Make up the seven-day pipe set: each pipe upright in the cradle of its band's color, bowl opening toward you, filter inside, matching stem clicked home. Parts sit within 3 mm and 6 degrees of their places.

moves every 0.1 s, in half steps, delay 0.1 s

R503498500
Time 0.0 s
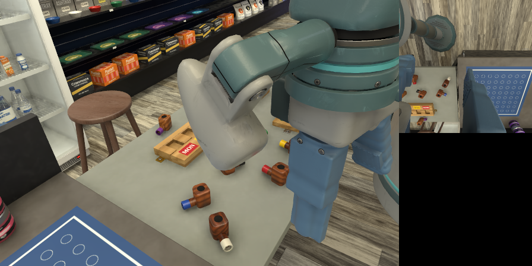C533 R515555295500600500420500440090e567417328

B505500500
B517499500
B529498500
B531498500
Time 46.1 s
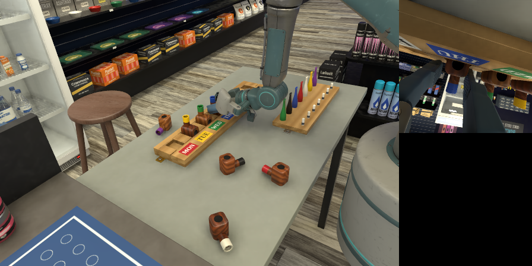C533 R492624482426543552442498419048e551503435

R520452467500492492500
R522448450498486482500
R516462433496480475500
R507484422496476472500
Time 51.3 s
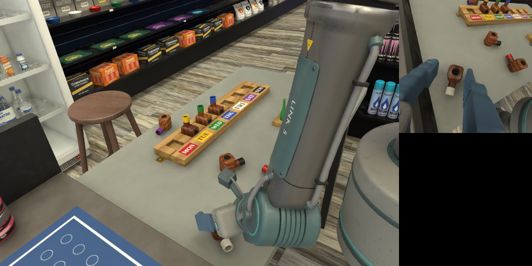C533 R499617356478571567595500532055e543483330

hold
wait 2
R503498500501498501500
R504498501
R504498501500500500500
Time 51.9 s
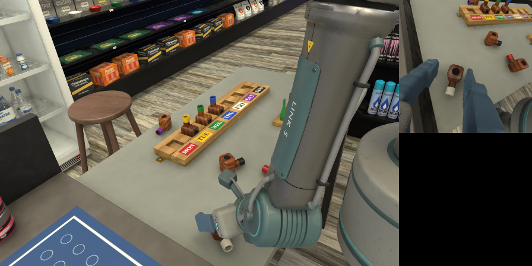C533 R499618356477571567595500532055e543483330

hold
hold
hold
R501516499
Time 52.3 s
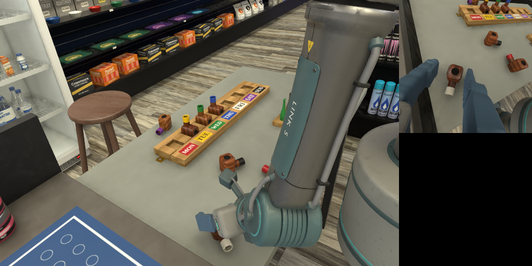C533 R499618356477571567595500532055e543483330

R500534497
R499550499
R501552501
R504540501
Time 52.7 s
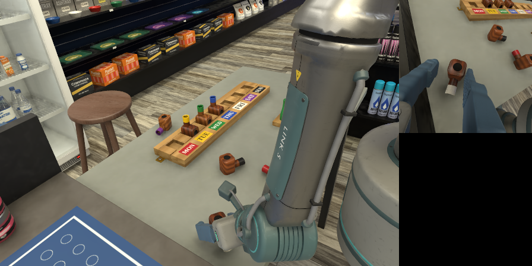C533 R499626356478571567595500532055e538489327

R503524500
hold
R503502500
hold
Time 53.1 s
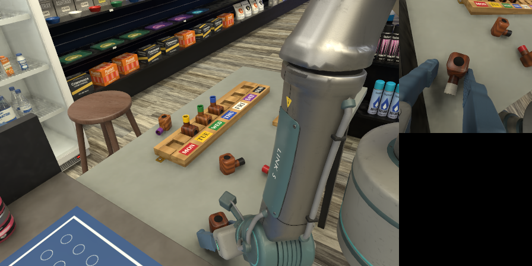C533 R499631356477571567595500532055e535494325

hold
R503496500500502500460
R503496500500502500460
R503498500500500500460
R503498500500500500460
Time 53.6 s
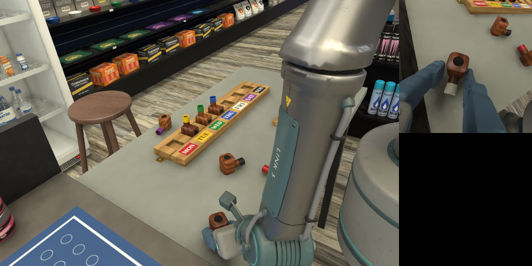C533 R499631356478571567595500531037e535494325

R503498500500500500490
R501498501500500500490
R503498500500500500490
hold
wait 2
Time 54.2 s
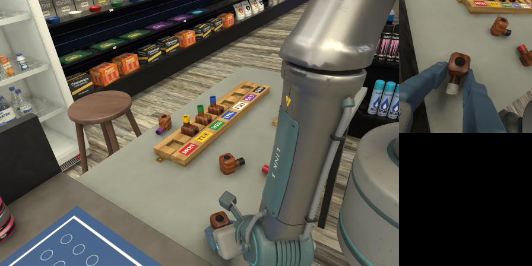C533 R499631356478571567595500531037e535494325

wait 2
R501484501
R501466501499500501500
R503446506496504504500
R505434513490510507500
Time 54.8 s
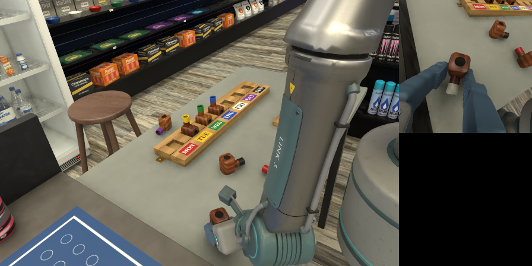C533 R499626356478571566595501531037e537491327

R505440527485516510500
R506454541479524513500
R507472551478528512500
R509484555479530511500
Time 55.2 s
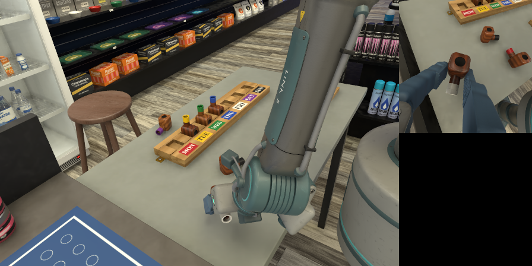C533 R500615363481578560598512517037e544479337

R509492558482532510500
R510494559483532509500
R510494559482530510500
R509494558483530512500
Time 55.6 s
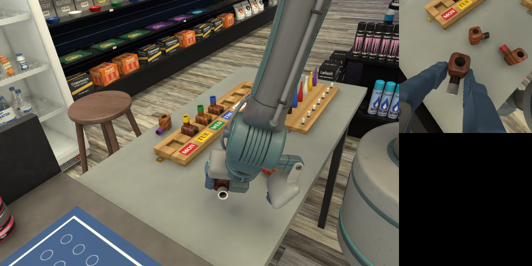C533 R501614375488585552598519492037e546473350

R510494556485532513500
R509494555485532513500
R507494556485532513500
R507494556485532513500
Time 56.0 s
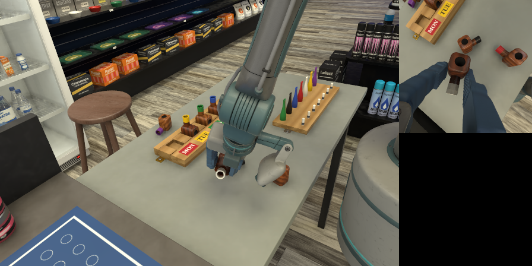C533 R503614388491590543591525467037e548470361

R507494556486532515500
R507494556488530516500
R506494558488530516500
R506494558488532516500
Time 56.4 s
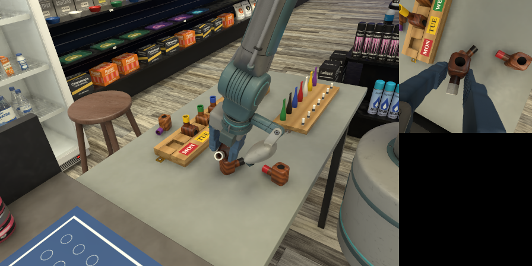C533 R504613400490593536577529444037e551468371

R508494559486532517500
R508494559488532519500
R506494561489530517500
R506494561489530517500
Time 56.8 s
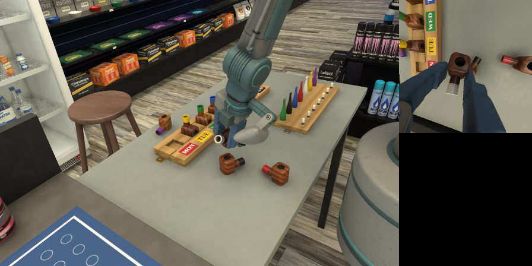C533 R505613413486595529558531425037e555467381

R506492561491532519500
R505492562491532519500
R506492563491530519500
R506492566492530520500
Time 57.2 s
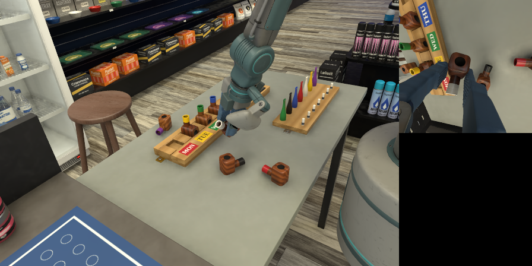C533 R506612426480595525535531411037e558467389

R506490566492532520500
R506490563492530520500
R504492548495520514500
R504492531499512510500
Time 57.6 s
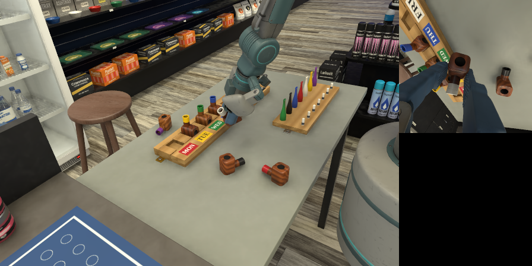C533 R507611440472593524510527404037e562468397

R502494518499508507500
R502496516499508507500
R502496518500508506500
R503496520500508506500
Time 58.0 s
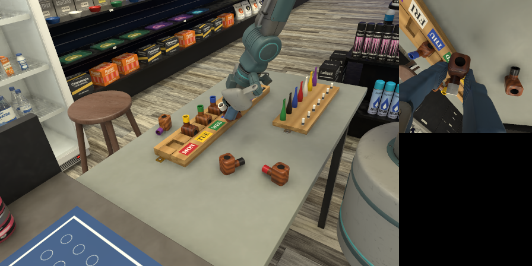C533 R507611444469592524503526403037e563468400

R503496520499508507500
R504496534499514513500
R506494555496522519500
R507492572495528523500
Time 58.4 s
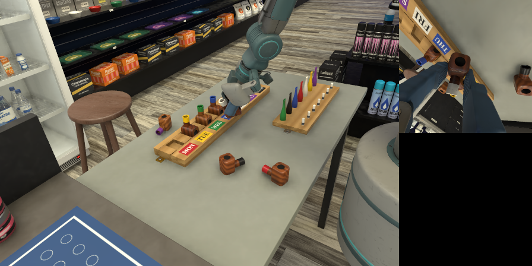C533 R507610451465590525493524403037e564469403

R507490578497530524500
R505490579497528524500
R505488582497528527500
R507488583497528527500
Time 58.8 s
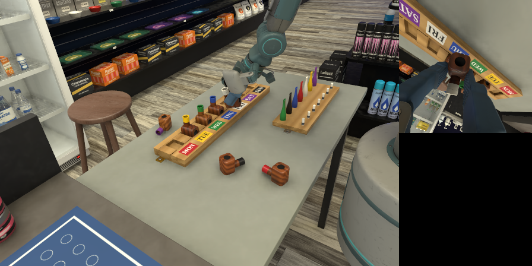C533 R508609467455584530469516406037e567472412

R507490583497528527500
R504498583498526526500
R503508585498524526500
R498522572498520523500
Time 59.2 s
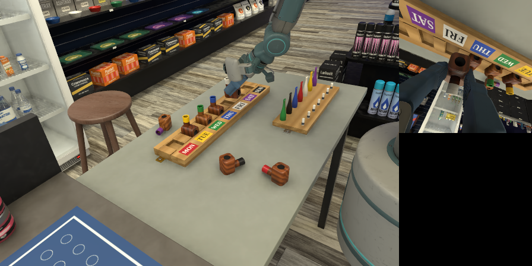C533 R509609486446576537449505414037e570476421

R495534553498514517500
R494534530499508510500
R495526514
R497514503
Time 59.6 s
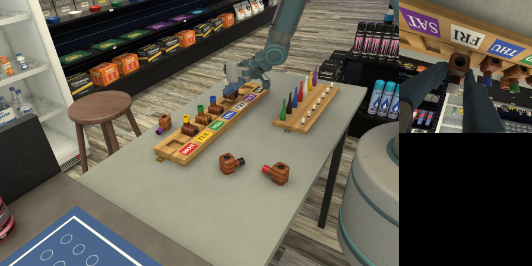C533 R508616496442570540441498419037e569485431

hold
hold
hold
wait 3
R498496496
